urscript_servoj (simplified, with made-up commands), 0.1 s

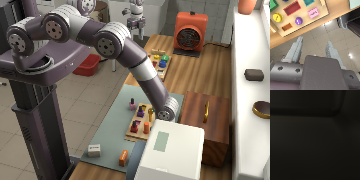R joints 3 65 21 59 0 34 73, 546 -211 952, 0 0 -100, -97 -24 0, 34. L joints 58 28 29 108 0 15 -94, 234 470 1061, 0 0 -100, -58 -82 0, 60. Torso joints 918. Base. Camera 635 -853 1722, -23 77 -60, 95 30 1
right: servoj([0.0490, 1.1419, 0.3731, 1.0325, 0.0069, 0.5934, 1.2722])
right: rq_move(162)
left: servoj([1.0206, 0.4863, 0.5131, 1.8839, -0.0012, 0.2607, -1.6341])
left: rq_move(93)
set_torso([0.918])
set_base([0.000, 0.000, 0.0000])

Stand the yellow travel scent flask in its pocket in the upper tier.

right: servoj([0.0500, 1.2244, 0.3621, 0.9743, 0.0052, 0.5813, 1.2638])
left: servoj([1.0198, 0.4867, 0.5130, 1.8835, -0.0019, 0.2610, -1.6327])
